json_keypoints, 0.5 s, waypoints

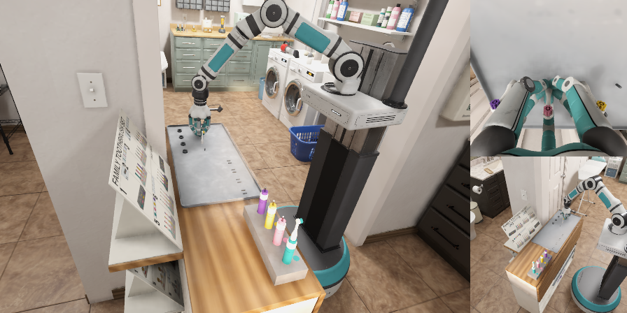R 587 -279 29, 0 0 -100, 85 53 0, 9, tips 0 -11 147, 11 -4 146, 7 10 146, -7 11 147, -12 -3 147. Base. Camera 902 851 632, -35 -77 -53, -93 37 9
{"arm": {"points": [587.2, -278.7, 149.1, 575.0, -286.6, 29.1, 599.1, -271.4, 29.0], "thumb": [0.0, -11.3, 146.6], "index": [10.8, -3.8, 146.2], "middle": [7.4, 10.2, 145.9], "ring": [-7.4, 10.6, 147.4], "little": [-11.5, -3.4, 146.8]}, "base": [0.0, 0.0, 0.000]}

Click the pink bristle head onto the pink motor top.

{"arm": {"points": [586.2, -226.7, 230.6, 577.5, -232.3, 110.7, 594.5, -221.6, 110.6], "thumb": [0.0, -2.9, 142.0], "index": [-1.2, 0.3, 139.1], "middle": [0.7, 1.0, 139.7], "ring": [1.0, -1.7, 139.5], "little": [1.6, 0.3, 139.3]}, "base": [-0.2, -0.2, 0.000]}
